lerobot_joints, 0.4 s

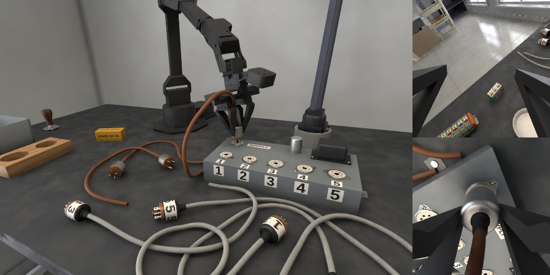R joints 63 3 115 4 53 -13, 219 -131 887, 3 17 -98, -96 27 2, 31. L joints -78 -59 141 69 99 69, 254 477 1102, 88 -30 -37, -44 -80 -42, 66. Camera 708 127 1087, -75 -55 -37, -58 82 -5
{"right_j1.pos": 63.2, "right_j2.pos": 2.7, "right_j3.pos": 114.7, "right_j4.pos": 3.8, "right_j5.pos": 53.1, "right_j6.pos": -13.0, "right_grip.pos": 46, "left_j1.pos": -77.7, "left_j2.pos": -59.4, "left_j3.pos": 140.8, "left_j4.pos": 69.4, "left_j5.pos": 98.8, "left_j6.pos": 69.0, "left_grip.pos": 100}

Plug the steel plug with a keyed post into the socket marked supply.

{"right_j1.pos": 66.5, "right_j2.pos": 6.2, "right_j3.pos": 109.8, "right_j4.pos": -3.8, "right_j5.pos": 59.9, "right_j6.pos": 23.7, "right_grip.pos": 31, "left_j1.pos": -77.7, "left_j2.pos": -59.4, "left_j3.pos": 140.8, "left_j4.pos": 69.4, "left_j5.pos": 98.8, "left_j6.pos": 69.0, "left_grip.pos": 100}
